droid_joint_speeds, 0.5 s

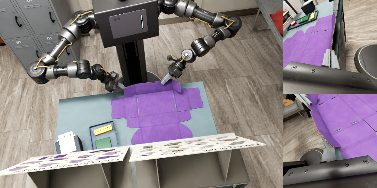R joints 78 50 -89 138 -45 -21 -84, 414 -111 40, 26 65 -72, 93 -37 0, 0. L joints 69 57 -84 132 -33 -9 -140, 437 116 54, 24 -79 -57, -86 11 -50, 2. Torso joints 679. Base. Camera 1301 -112 1279, -55 6 -83, 23 97 -8

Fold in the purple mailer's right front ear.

[0.07, -0.12, 0.09, -0.37, 0.01, 0.40, -0.25, 1.00, 0.00, 0.00, 0.00, 0.00, 0.00, 0.00, 0.00, 1.00, 0.000, 0.000, 0.000, 0.000]
